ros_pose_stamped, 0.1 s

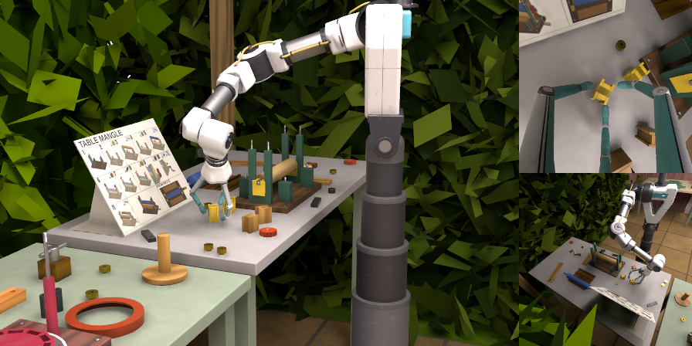R 487 -64 35, 15 -50 -85, -95 -30 1, 55, tips 0 -34 200, 30 17 200, -29 17 200. Base. Camera 6 1903 634, 17 -96 -24, -98 -17 -1
pose: {position: {x: 0.4870, y: -0.0642, z: 0.0349}, orientation: {x: 0.778, y: -0.567, z: 0.217, w: 0.163}}
gripper: {position: 0.0553}
thumb: {thumb_x: 0.0000, thumb_y: -0.0342, thumb_z: 0.1998}
index: {index_x: 0.0296, index_y: 0.0169, index_z: 0.1997}
middle: {middle_x: -0.0295, middle_y: 0.0169, middle_z: 0.1997}
base: {forward: 0.0000, left: 0.0000, turn_left: 0.000}

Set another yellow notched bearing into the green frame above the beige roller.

pose: {position: {x: 0.4871, y: -0.0638, z: 0.0329}, orientation: {x: 0.778, y: -0.566, z: 0.217, w: 0.162}}
gripper: {position: 0.0548}
thumb: {thumb_x: 0.0000, thumb_y: -0.0328, thumb_z: 0.1998}
index: {index_x: 0.0282, index_y: 0.0164, index_z: 0.1997}
middle: {middle_x: -0.0281, middle_y: 0.0160, middle_z: 0.1997}
